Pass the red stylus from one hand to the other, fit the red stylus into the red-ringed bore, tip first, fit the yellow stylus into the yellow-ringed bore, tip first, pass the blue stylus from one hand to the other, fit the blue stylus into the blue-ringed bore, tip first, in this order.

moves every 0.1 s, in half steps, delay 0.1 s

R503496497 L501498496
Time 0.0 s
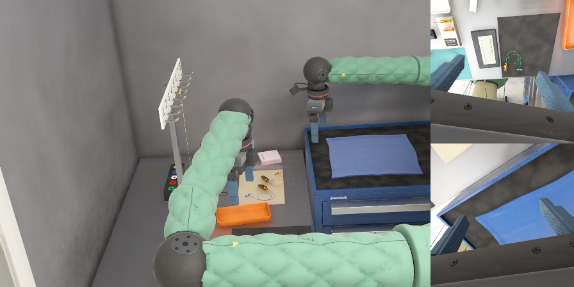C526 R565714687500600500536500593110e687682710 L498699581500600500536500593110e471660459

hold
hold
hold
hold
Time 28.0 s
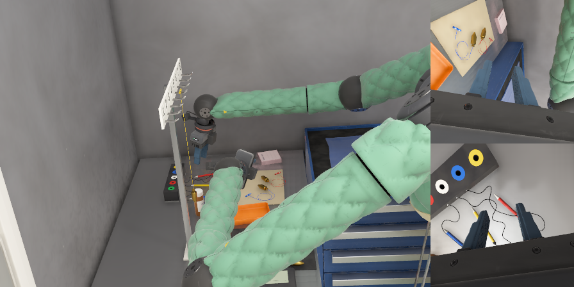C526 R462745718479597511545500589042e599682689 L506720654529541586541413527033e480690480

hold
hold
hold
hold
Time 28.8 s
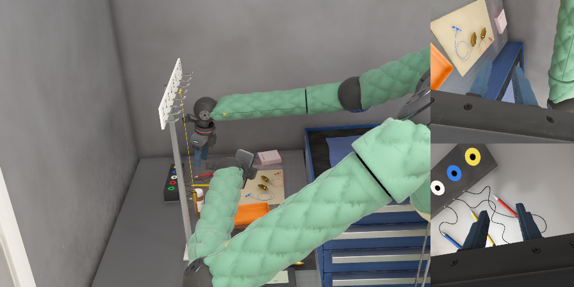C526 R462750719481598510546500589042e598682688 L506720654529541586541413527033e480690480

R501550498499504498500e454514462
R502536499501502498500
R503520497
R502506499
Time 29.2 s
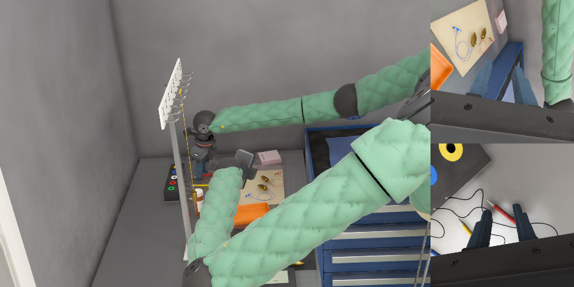C526 R462761719483598510549500587033e594685683 L506720654529541586541413527033e480690480

R502500499
R502498499500500500467 L502496499
hold
R501498498
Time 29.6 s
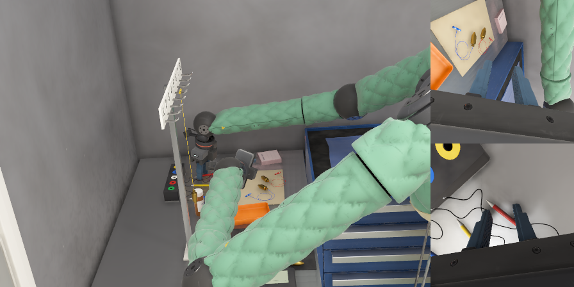C526 R462762719483598510549500587033e594686682 L506720654529541586541413527033e480690480

hold
hold
hold
R502496499 L499500502500498500500
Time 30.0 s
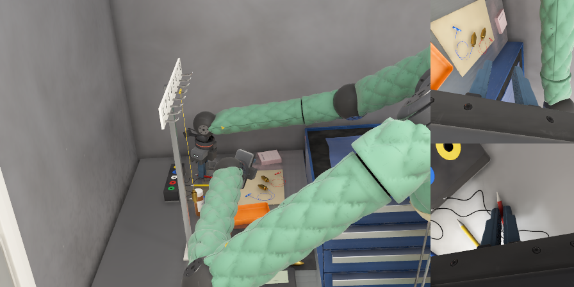C526 R462762719483598510549500587006e594686682 L506720654529541586541413527033e480690480

R502484499 L487514525504492495500
R503468497 L473528553509486490500
R511450482497496503500 L463540573511480489500e529538568
R524438465493492509500 L457546581512478487500e534540578
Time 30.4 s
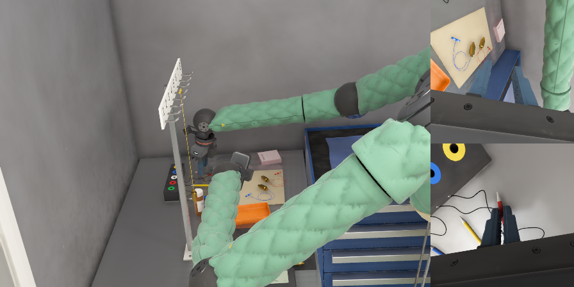C526 R463758718483598510549500587006e595685684 L501725662525536590534410526033e483694485

R541434443490488514500 L455550587512476487500
R551436427487484515500 L455548585512476487500
R545448434488484513500e553516513 L458540576512478487500
R532462451491488510500e529514502 L462534560510480488500
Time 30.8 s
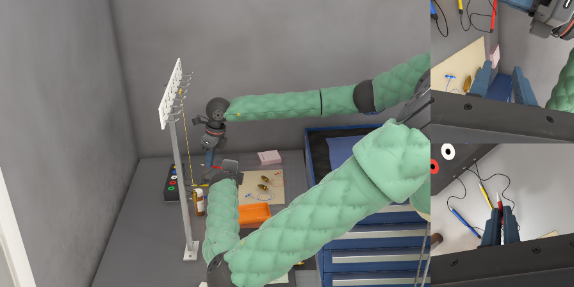C526 R471745706473596501540510591006e611687691 L490736681513526596521405523033e491702500

R514482471 L476520533
R503492488498498501500 L491506510502494499500
hold
hold
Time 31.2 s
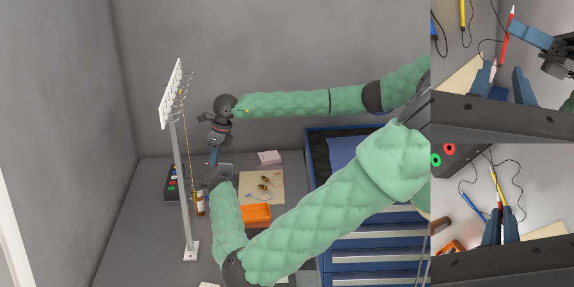C526 R474742702470595496536515592006e617688692 L486740687507522597515403521033e498708509

hold
hold
R503496497 L505492495
R503494497 L505490495
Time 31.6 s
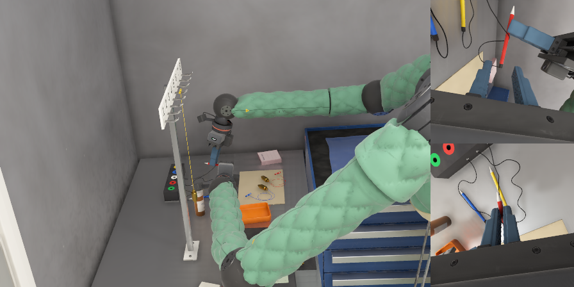C526 R474742702470595496536515592006e618689692 L486740687507522597515403520033e498708509

R501494496
hold
hold
hold
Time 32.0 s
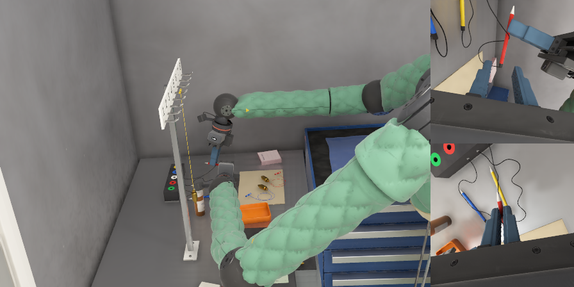C526 R474741702470595496536515592006e618688692 L487740687507522597515403521033e497707509

hold
hold
hold
hold
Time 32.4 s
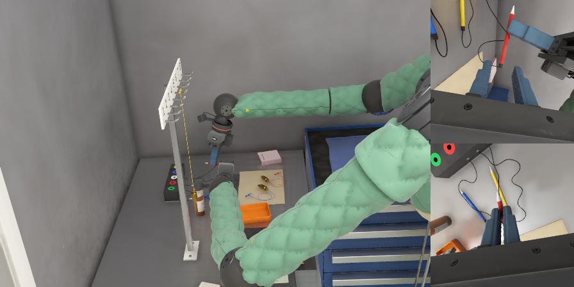C526 R474741702470595496536515592006e618688692 L487740687507522597515403520033e497707509

hold
hold
hold
hold
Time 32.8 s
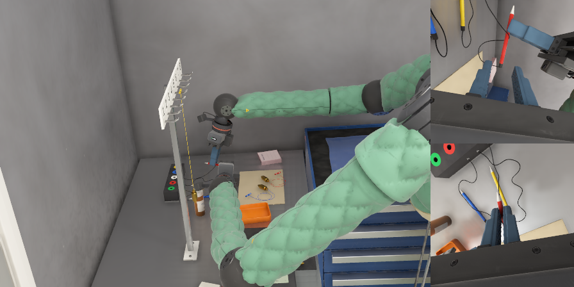C526 R474741702470595496536515592006e618688692 L487740687507522597515403520033e497707509

hold
hold
hold
L503498513498502499500
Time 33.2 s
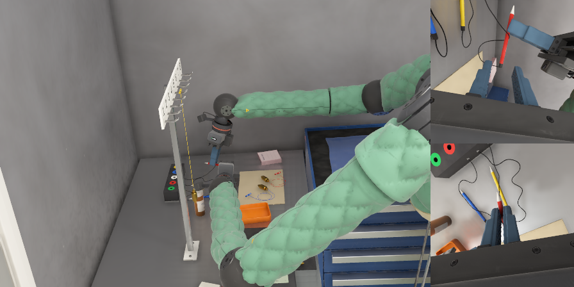C526 R474741702470595496536515592006e618688692 L487740687507522597515403520033e497707509

L500502529496506499500
L505504543496506499500
L505504543
L504502537
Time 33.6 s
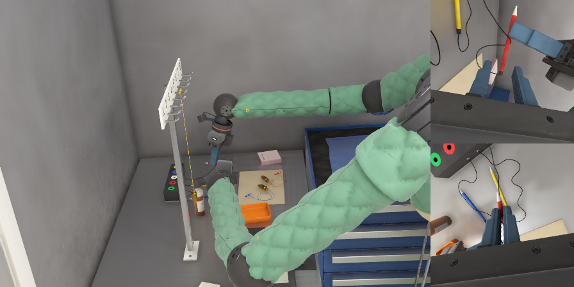C526 R474741702470595496536515592006e618688692 L487742694511524597515404522033e501709516

L503502519
L502496507
L501494498
hold
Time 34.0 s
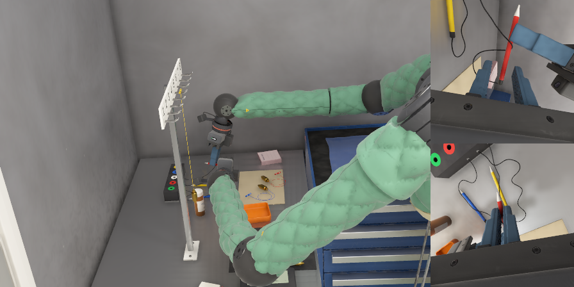C526 R474741702470595496536515592006e618688692 L487743699511524597515404522033e505710522

L501494496500500500468
hold
hold
hold
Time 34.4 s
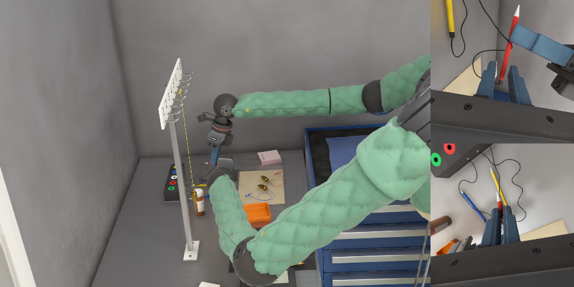C526 R474741702470595496536515592006e618688692 L487743699511524597515404522010e505710522

hold
R501496496
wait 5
L499494498
R499496496
hold
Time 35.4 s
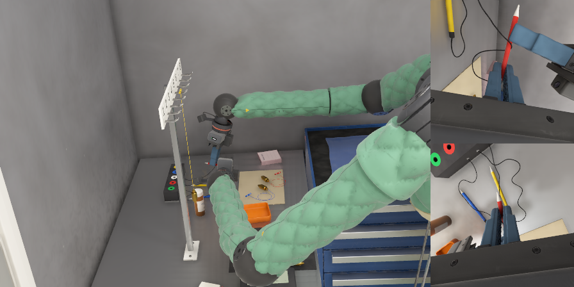C526 R474741702470595496536515592006e618688692 L487743699511524597516404522006e505710522

hold
hold
hold
R503496497500500500522
hold
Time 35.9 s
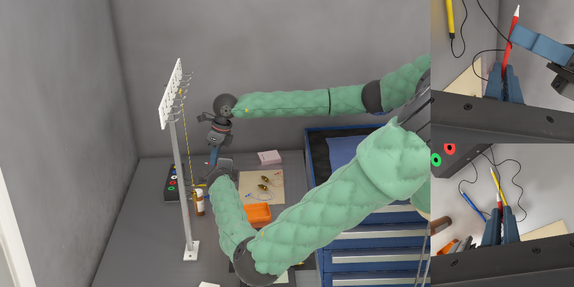C526 R474741702470595496536515592006e617688692 L487743699511524597516404522006e505710522

hold
hold
R505480497
R513452497
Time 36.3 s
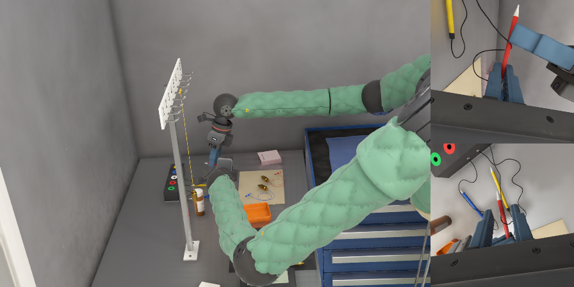C526 R474741701470595496536515592028e617688692 L487743699511524597515404522006e505710522

R518442501504498507500 L495488495501498496500
R517456507512496518500 L488480490506490487500e510508507
R514476508518494526500 L481472486510484480500e516514502
R510486507519492530500 L473468484511480474500e523520500
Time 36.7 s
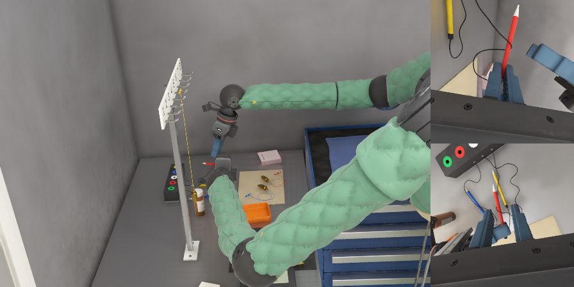C526 R478732703462593501533512594028e624686696 L485741698508521598508402520006e505710521

R507488506520492533500 L467466483512480470500e527522499
R507492506521492531500 L470468481512480470500e525522501
R509492507522492533500e543510502 L469466483512478470500
R508488508522494533500e545496510 L469464483512478470500
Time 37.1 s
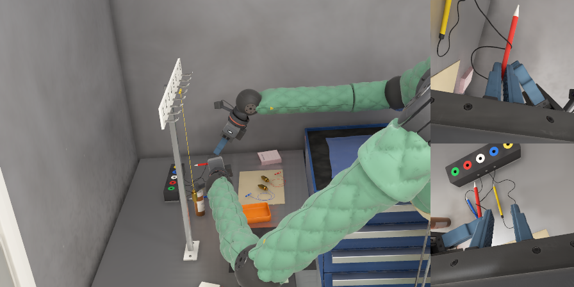C526 R479730705442580511525505597028e637689697 L478735695497511599484402511006e505712517

R509490507519494530500e538498506 L469462483514478471500
R507490504515494527500 L468464481514478471500
R506492500512494518500 L470468481512478472500
L469466483512478470500
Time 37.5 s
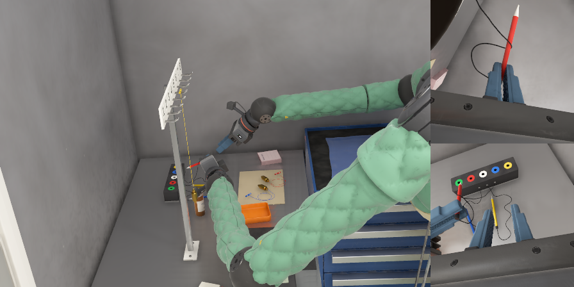C526 R481729707426565518520497598028e648689699 L471729692482504598462408497006e502711513

R501496498501500502500 L467468483512478470500
R501498498 L468470481512478470500
L469470483512478470500
L470480489512478472500
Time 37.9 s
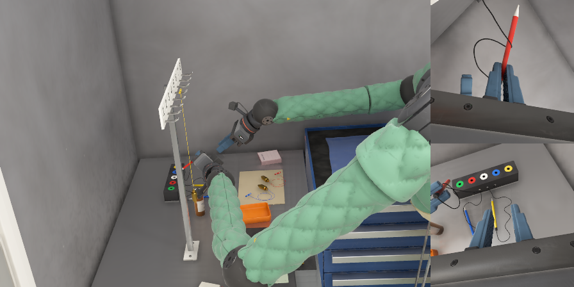C526 R481729707424563518520496598028e649690698 L463723688466501594443420481006e499708511

L469488498512478470500
L467496505514478471500
L467502507514478471500
L469506508512478470500
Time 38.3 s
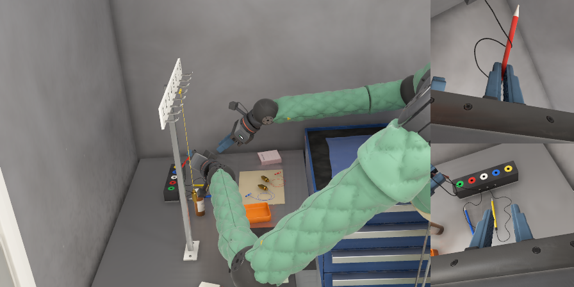C526 R481729707424563518520496598028e650690698 L456722689452502588432436464006e503711515

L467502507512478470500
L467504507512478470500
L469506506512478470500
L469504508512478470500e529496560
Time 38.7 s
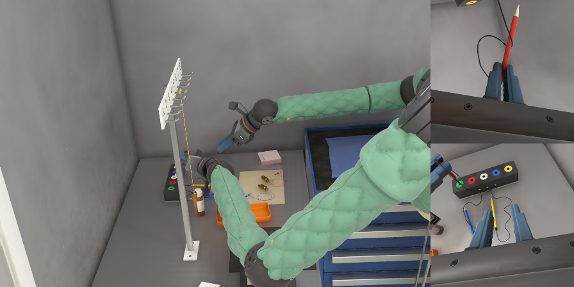C526 R481729707424563518520496598028e649690698 L449724691440506580427457448006e511715523

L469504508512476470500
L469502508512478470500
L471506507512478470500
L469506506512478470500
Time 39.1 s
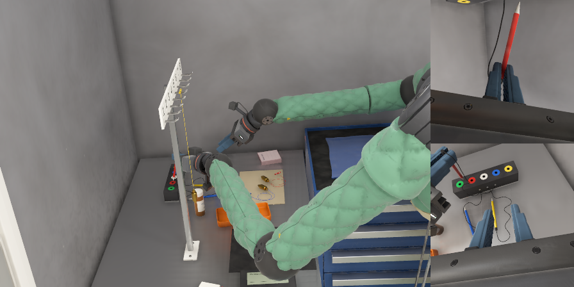C526 R481729707424563518520496598028e649690698 L442726694430514570429479433006e517716532

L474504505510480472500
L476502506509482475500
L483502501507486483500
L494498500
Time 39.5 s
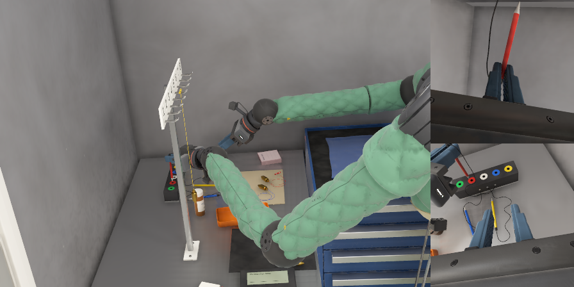C526 R481729707424563518520496598028e649690698 L436728696424523561437498422006e522714542

hold
hold
hold
hold
hold
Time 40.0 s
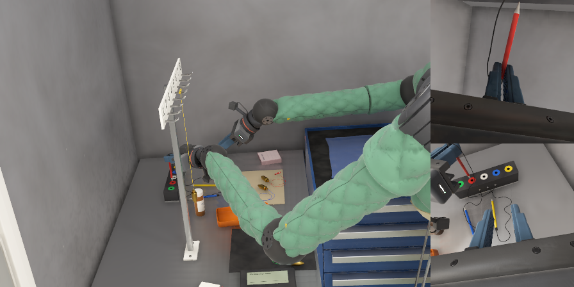C526 R481729707424563518520496598028e649690698 L435728696423524560438499421006e523714544

L501498496
L501504496502500501500e495486517
L501512496
L501516498
L501514498
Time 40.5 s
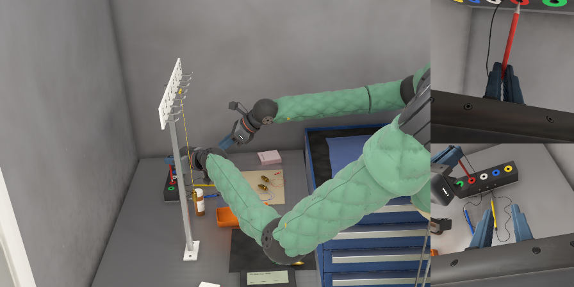C526 R481729707424563518520496598028e649689698 L435731696423523560438500421006e523713543

L501508496
hold
L501498496
L501496496
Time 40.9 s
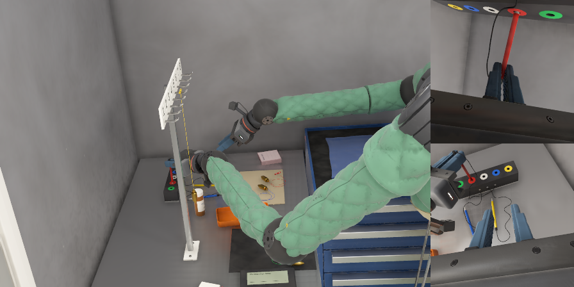C526 R481729707424563518520496598028e649689698 L435733696423523560438500421006e524714544

hold
hold
hold
hold
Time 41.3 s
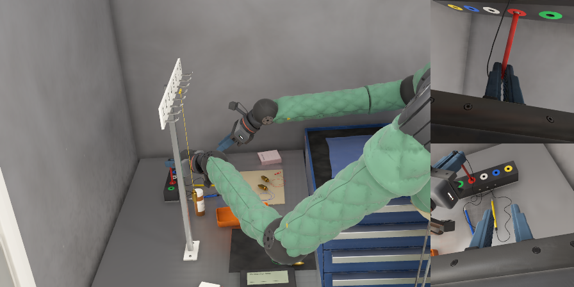C526 R481729707424563518520496598028e649689698 L435733696423523560438500421006e524714544

hold
hold
hold
hold
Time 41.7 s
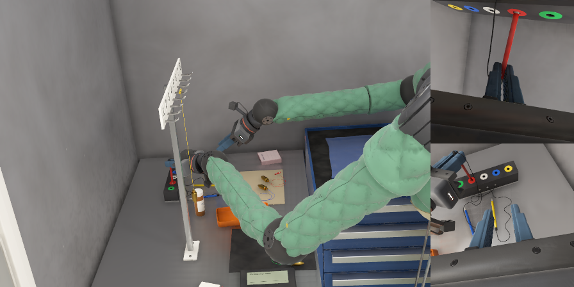C526 R481729707424563518520496598028e649689698 L435733696423523560438500421006e524714544

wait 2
L501502496
L501508496
L501518496
L501526498
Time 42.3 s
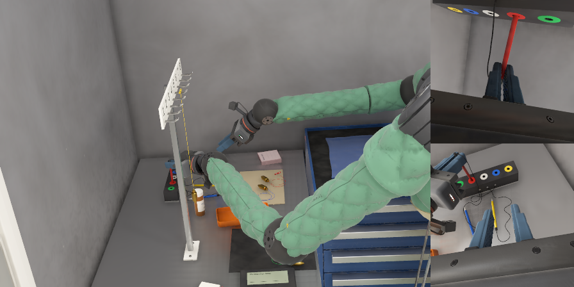C526 R481729707424563518520496598028e649689698 L435734696423523560438500421006e524714544

L501522496
L501512496
L499504496
L499504496501500498500
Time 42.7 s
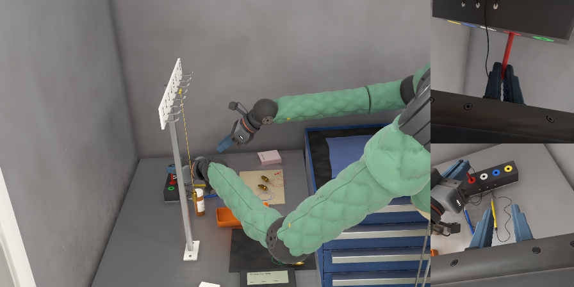C526 R481729707424563518520496598028e649689698 L435739696423523560438500421006e526714545

hold
hold
hold
R500504500498500491500 L501500496500500500514
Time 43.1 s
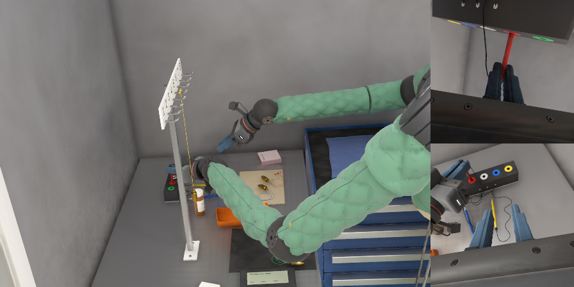C526 R481729707424563518520496598028e649690698 L435739696423523560438500421006e526714546

R499514504495500480500 L504494493
R498518508492500471500 L522488479e499506489
R498522508491500464500 L539474465499502502500e501520467
R499522504490500462500 L538446461495506509500e488516459
